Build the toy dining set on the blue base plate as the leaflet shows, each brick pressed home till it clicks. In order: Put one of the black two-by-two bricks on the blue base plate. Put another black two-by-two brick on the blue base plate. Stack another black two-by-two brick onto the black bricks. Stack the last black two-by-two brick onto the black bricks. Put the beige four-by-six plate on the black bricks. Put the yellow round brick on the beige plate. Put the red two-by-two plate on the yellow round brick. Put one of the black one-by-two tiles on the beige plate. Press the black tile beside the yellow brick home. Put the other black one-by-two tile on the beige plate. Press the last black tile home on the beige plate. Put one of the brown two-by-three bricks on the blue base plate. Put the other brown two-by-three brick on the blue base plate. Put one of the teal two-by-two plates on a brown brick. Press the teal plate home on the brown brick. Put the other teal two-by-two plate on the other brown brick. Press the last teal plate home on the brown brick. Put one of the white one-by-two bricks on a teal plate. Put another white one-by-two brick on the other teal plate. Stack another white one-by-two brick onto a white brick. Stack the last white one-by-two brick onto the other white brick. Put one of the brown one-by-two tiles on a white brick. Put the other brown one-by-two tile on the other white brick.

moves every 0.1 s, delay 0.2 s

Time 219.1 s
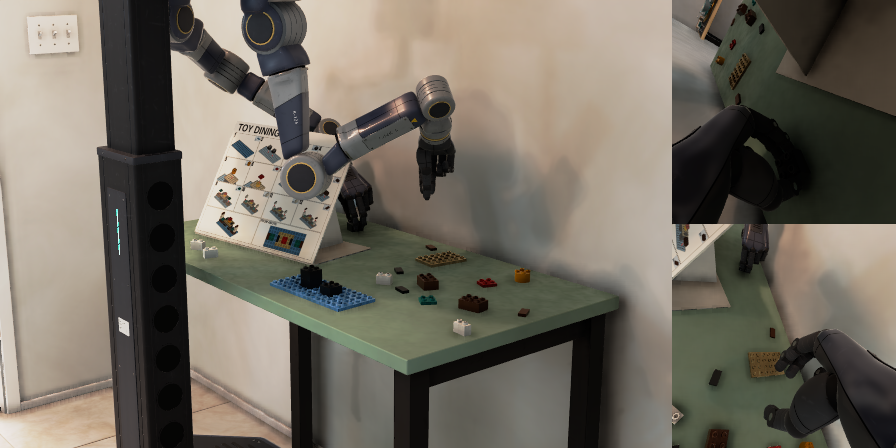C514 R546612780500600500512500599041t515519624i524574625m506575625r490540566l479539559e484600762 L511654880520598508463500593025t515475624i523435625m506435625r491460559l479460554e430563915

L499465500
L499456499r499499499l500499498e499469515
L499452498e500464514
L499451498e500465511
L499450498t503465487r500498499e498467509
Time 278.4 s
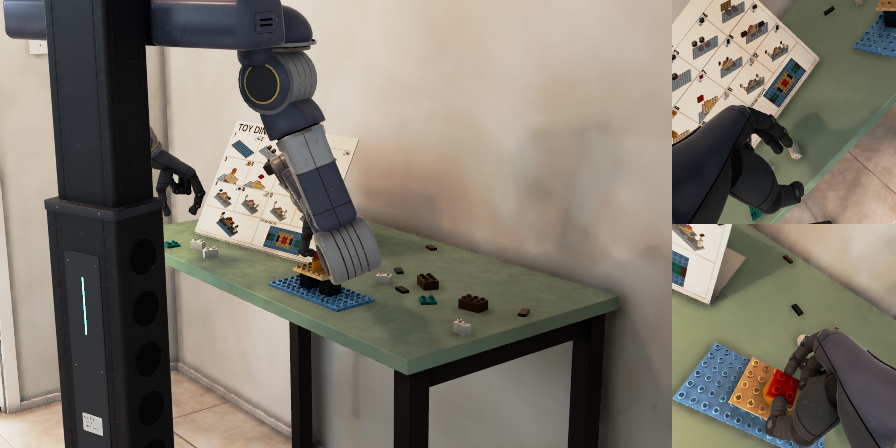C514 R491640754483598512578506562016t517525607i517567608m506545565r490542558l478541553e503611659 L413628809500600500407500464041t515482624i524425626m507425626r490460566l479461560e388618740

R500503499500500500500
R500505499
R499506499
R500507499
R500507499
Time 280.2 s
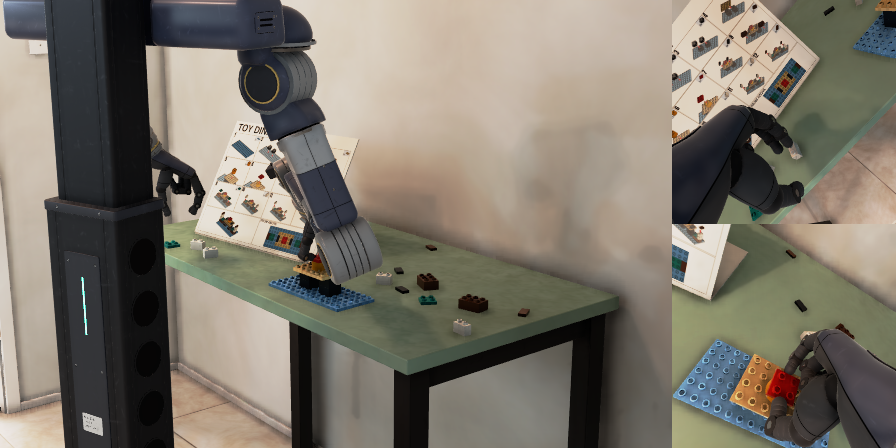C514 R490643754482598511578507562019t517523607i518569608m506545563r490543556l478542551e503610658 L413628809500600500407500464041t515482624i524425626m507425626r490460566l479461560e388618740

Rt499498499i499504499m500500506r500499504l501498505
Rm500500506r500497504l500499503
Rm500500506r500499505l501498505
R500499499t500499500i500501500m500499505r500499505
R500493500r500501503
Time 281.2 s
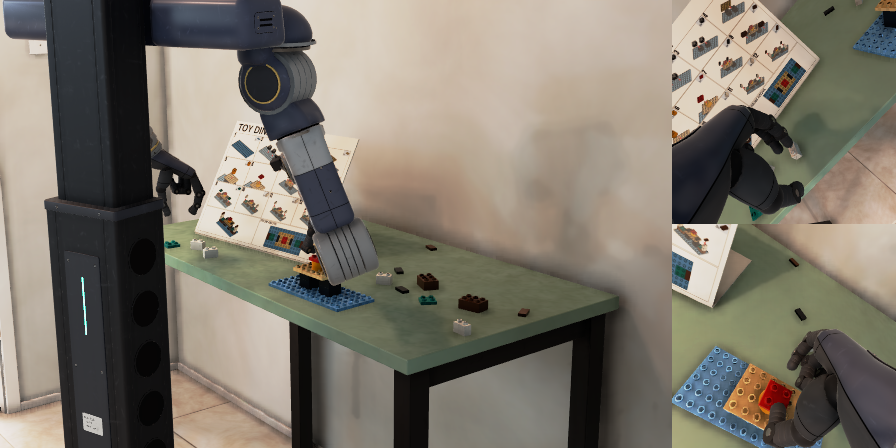C514 R494639756481598510573507568026t517518607i517575608m506544574r490540566l479539559e502611660 L413628809500600500407500464041t515482624i524425626m507425626r490460566l479461560e388618740

R524501521501483499500
R524502521501482498500
R525503521501482498500
R525503521502483499500
R525505522502483499500
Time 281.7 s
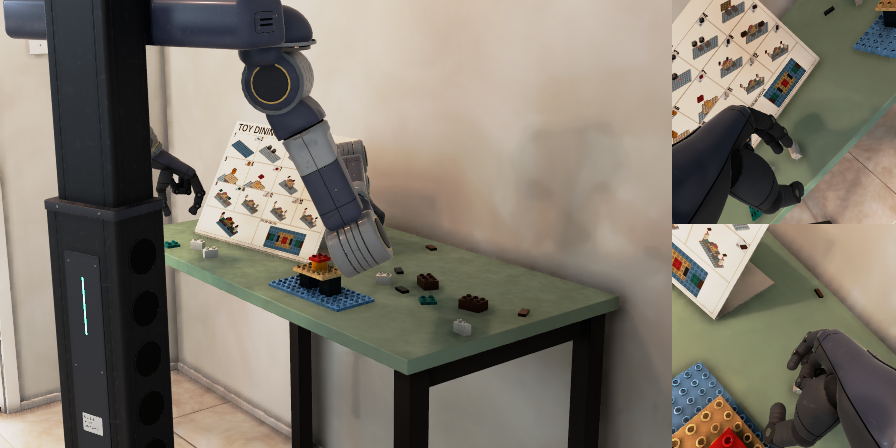C514 R507639768481598504546505588026t517518607i517575608m506544574r490540566l479539559e508610666 L413628809500600500407500464041t515482624i524425626m507425626r490460566l479461560e388618740

R525507521502483499500
R525508521502483499500
R524510521501482499500
R524514521501482499500
R524518521502483499500
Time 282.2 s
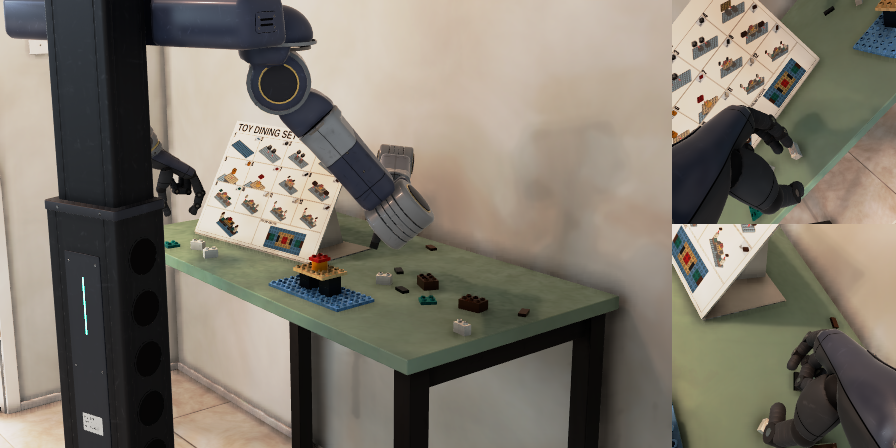C514 R521643780481598500515503599026t517518607i517575608m506544574r490540566l479539559e525600675 L413628809500600500407500464041t515482624i524425626m507425626r490460566l479461560e388618740

R520523517502486499500
R514526512502490499500
R508523506501494500500e497499516
R502516501e498500508
R500508499501500499500e498501502
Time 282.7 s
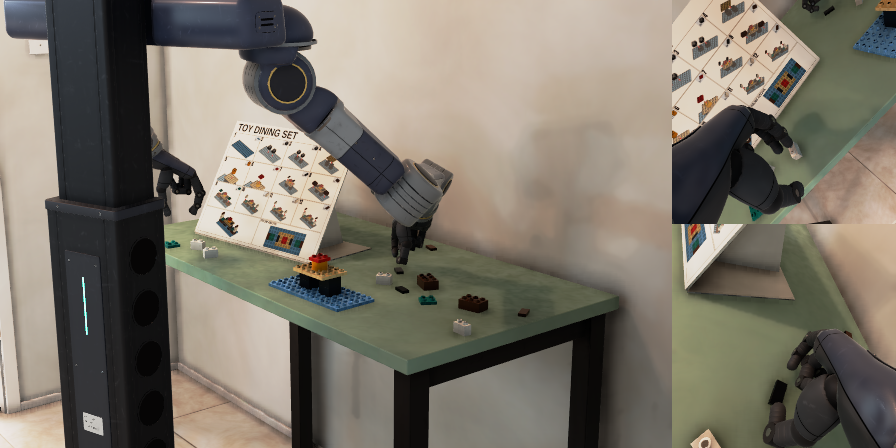C514 R532655790482598497488501599026t517518607i517575608m506544574r490540566l479539559e529593690 L413628809500600500407500464041t515482624i524425626m507425626r490460566l479461560e388618740

hold
hold
hold
R500500499
R500501498
R499502498500501500500
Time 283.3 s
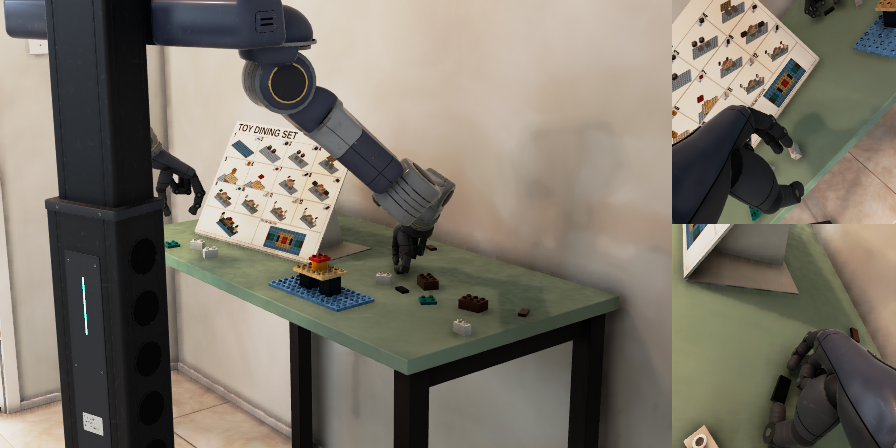C514 R532658790483599498488500599026t517518607i517575608m506544574r490540566l479539559e529593692 L413628809500600500407500464041t515482624i524425626m507425626r490460566l479461560e388618740

R499504499
R499504499
hold
R500500499
R500501499
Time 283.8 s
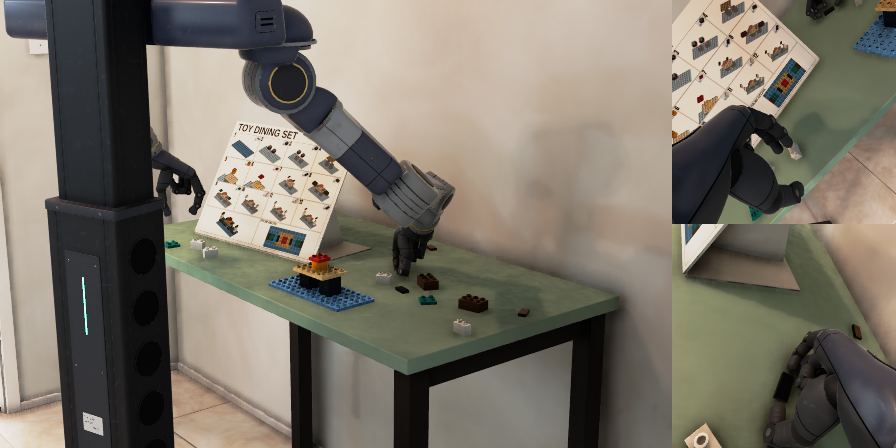C514 R532660790483599498488500599026t517518607i517575608m506544574r490540566l479539559e528594692 L413628809500600500407500464041t515482624i524425626m507425626r490460566l479461560e388618740

R499502500
R499503500
R500499499
Rt499500500i499501500
R500500500
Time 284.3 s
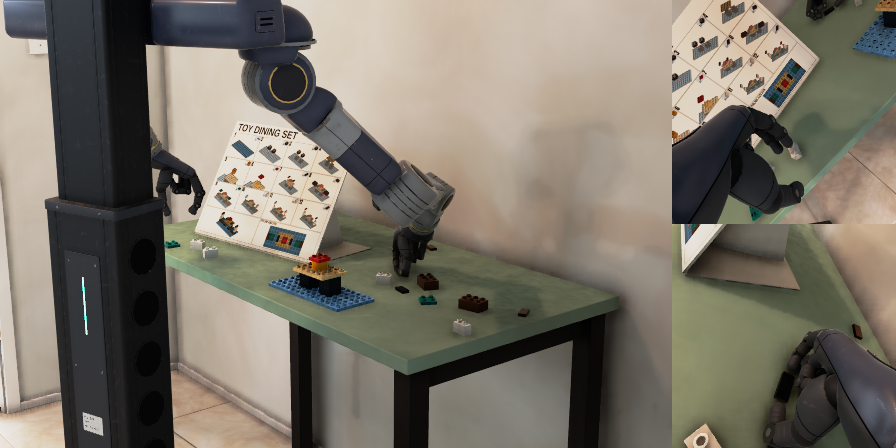C514 R532660790483599498489500599026t517518606i517575607m506544574r490540566l479539559e528594692 L413628809500600500407500464041t515482624i524425626m507425626r490460566l479461560e388618740

hold
hold
hold
R499500499t500503500i500498500
Rt501505500i501495500
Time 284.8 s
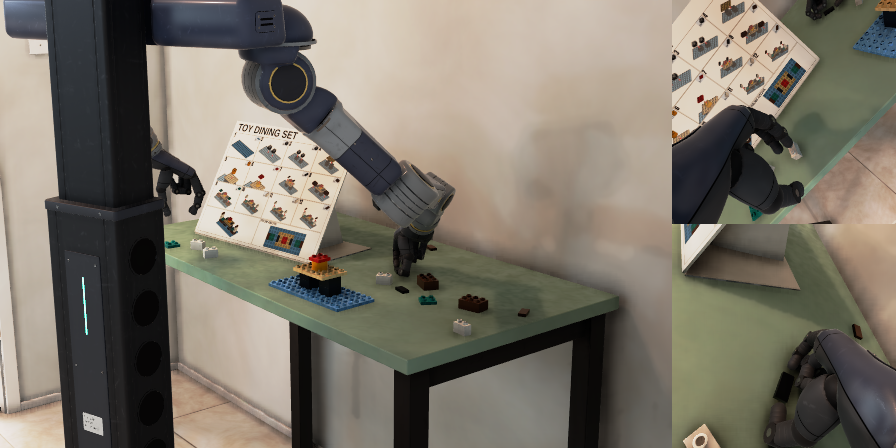C514 R533660790483599498489500599026t516518606i516576607m506544574r490540566l479539559e528594692 L413628809500600500407500464041t515482624i524425626m507425626r490460566l479461560e388618740

hold
Ri501495500
Ri500495500
Ri500495500
Rt500503500i500495500
Rt499500500i500499500
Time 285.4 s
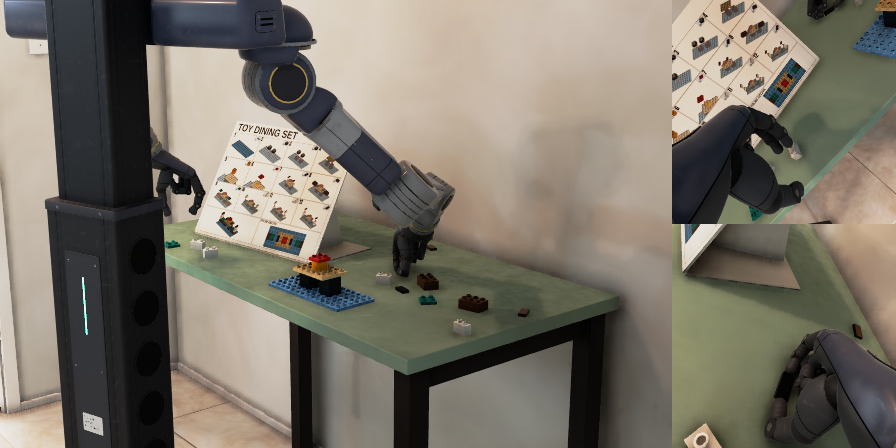C514 R532660790483599498489500599018t517523606i517569607m506544574r490540566l479539559e528594692 L413628809500600500407500464041t515482624i524425626m507425626r490460566l479461560e388618740

Rt500502499i500498499m500500499r500500499l500500499
Rm500500497r500500497l500500497
Rt501503499i501497499
Rm500500497r500500497
Rt500502500m500500497r500500497l501501498
Ri500496499m500500497l501501498
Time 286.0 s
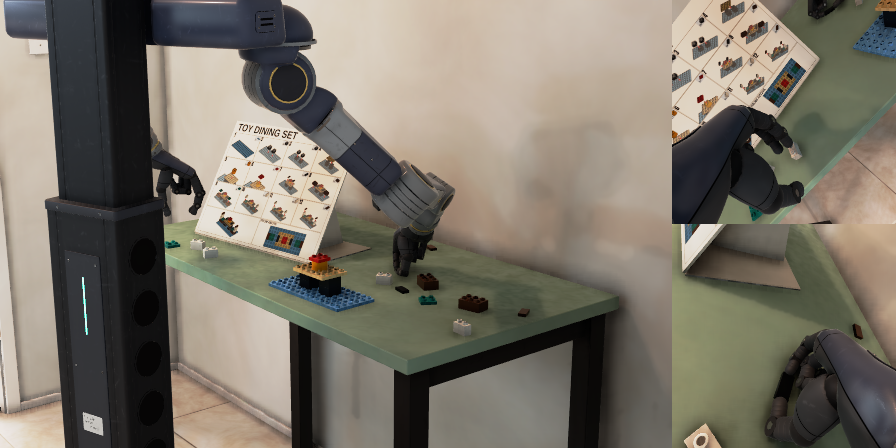C514 R532661790483599498488500599016t517524606i517567607m506544572r491540563l478539557e528594692 L413628809500600500407500464041t515482624i524425626m507425626r490460566l479461560e388618740

Rm500500497r499501498l500501498
R499499499
R499496499
R499492499
R498486499500498500500
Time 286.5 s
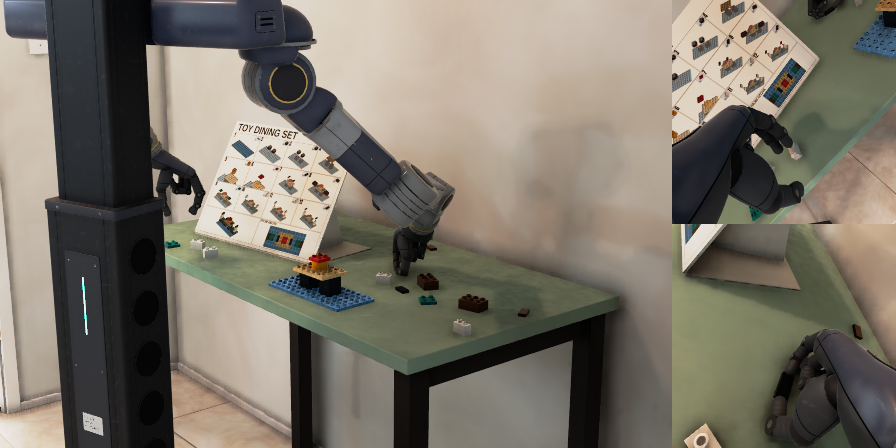C514 R532660790483599498488500599016t517525607i517567608m506544567r490541560l478541554e528594692 L413628809500600500407500464041t515482624i524425626m507425626r490460566l479461560e388618740

R496482497500495500500
R492481495500490500500
R489483493501486500500
R487486492500484500500
R485489491500482500500
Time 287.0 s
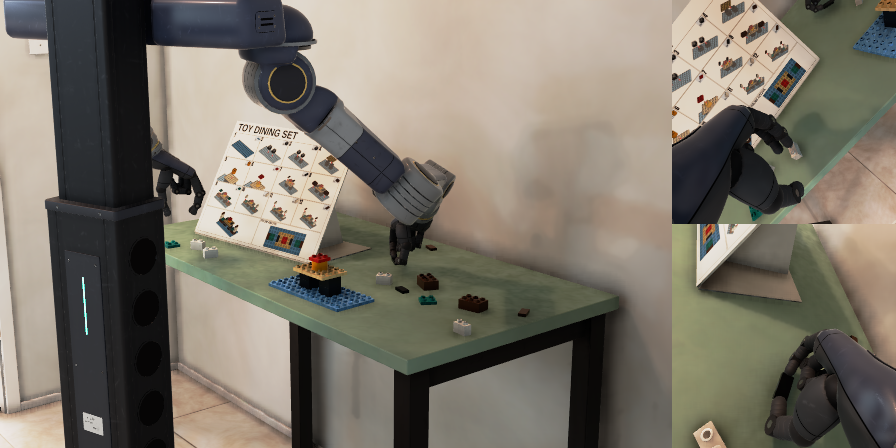C514 R531653789483599496480501598016t517525607i517567608m506544567r490541560l478541554e530593691 L413628809500600500407500464041t515482624i524425626m507425626r490460566l479461560e388618740

R484490492500481500500
R485492491500482501500e505492508
R486493491500482501500
R485494491500482500500
R485495491500482500500
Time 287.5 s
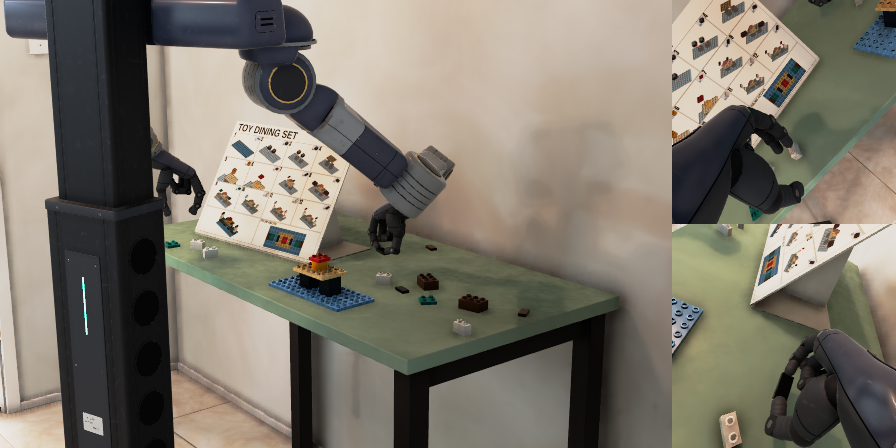C514 R523647784485599491449500586016t517525607i517567608m506544567r490541560l478541554e532590692 L413628809500600500407500464041t515482624i524425626m507425626r490460566l479461560e388618740

R485495491500482500500
R485496491499482500500
R485496491499482500500
R485496491500482500500
R485497491500482500500
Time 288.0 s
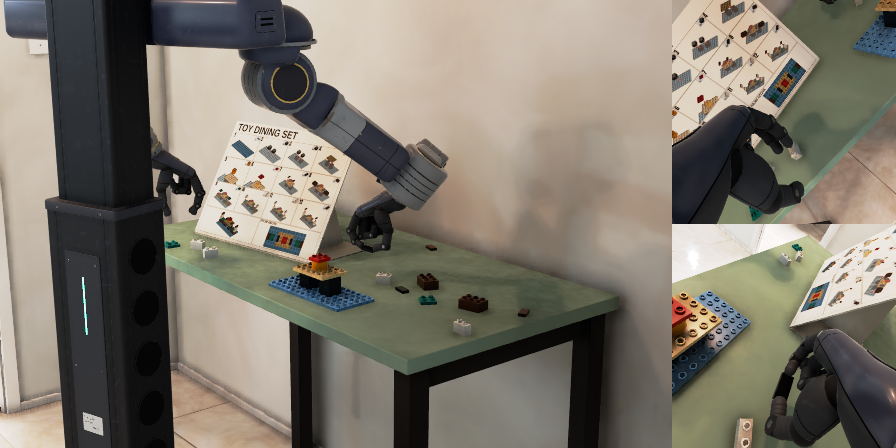C514 R515645779489599487422500563016t517525607i517567608m506544567r490541560l478541554e532588697 L413628809500600500407500464041t515482624i524425626m507425626r490460566l479461560e388618740

R485498491500482500500e500494511
R485498491500482500500e500493511
R485497491500482500500
R485497490500482500500
R485498490500482500500
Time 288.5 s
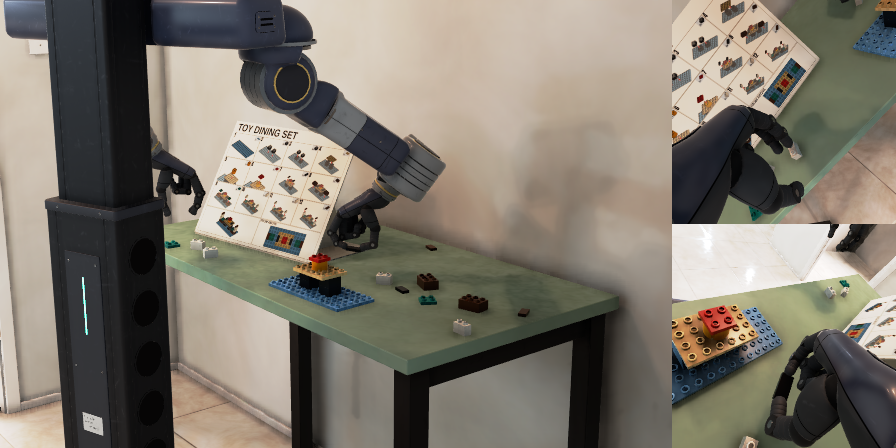C514 R507643775495599484405500532016t517525607i517567608m506544567r490541560l478541554e532585702 L413628809500600500407500464041t515482624i524425626m507425626r490460566l479461560e388618740

R485499491499482500500
R485499491499482500500
R485499490500483500500
R485499490500483500500
R485499490500482501500e496495512
